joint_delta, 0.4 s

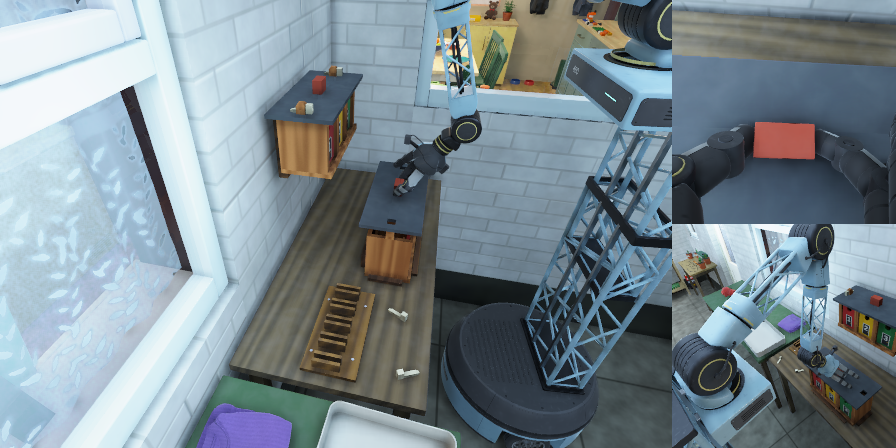R joints -2 66 -3 132 5 -53 95, 594 -37 260, 57 -10 -81, -14 -99 3, 42, tips 0 -34 175, 30 102 174, 0 31 177, -30 101 174. Torso joints 931. Base. Camera 675 1053 923, 9 -79 -61, -99 -12 0

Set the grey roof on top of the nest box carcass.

R501534503476505493496485t500529490i500507495m500458482r500499500 B500500500
